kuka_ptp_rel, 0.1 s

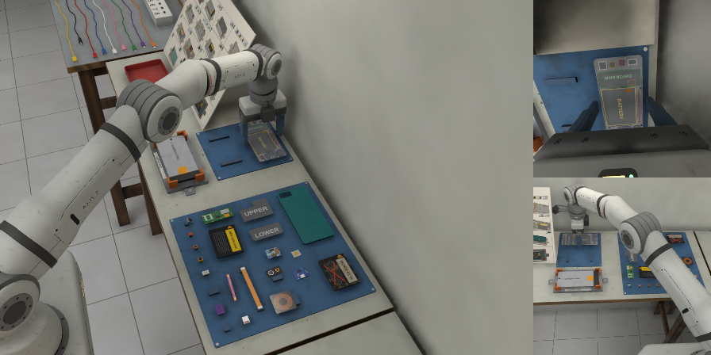R joints -34 66 43 0 71 -57, 673 420 23, 0 0 -100, 100 3 0, 85. Torso joints 440. Camera 291 -598 965, 26 66 -71, 94 -35 2

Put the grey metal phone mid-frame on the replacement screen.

PTP_REL {A1 0.01, A2 0.07, A3 -0.02, A4 0.00, A5 -0.05, A6 -0.01}
